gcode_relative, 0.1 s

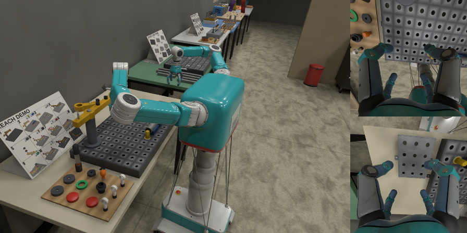R 394 -316 180, 0 0 -100, 54 84 1, 80, tips 0 -47 123, 47 0 123, 0 47 123, -47 0 123. L 389 311 241, 1 -1 -100, 86 -51 1, 81, tips 0 47 123, 47 0 123, 0 -47 123, -47 0 123. Base. Camera -296 1209 868, 35 -79 -50, -90 -44 7

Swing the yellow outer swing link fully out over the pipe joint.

T1 G91 G1 X0.0 Y0.0 Z0.0 A0.0 B0.0 C0.0 S80.3
T2 G91 G1 X0.6 Y-0.1 Z0.2 A0.0 B0.0 C0.0 S80.2
M100 (base) 6.0 2.4 -3.3
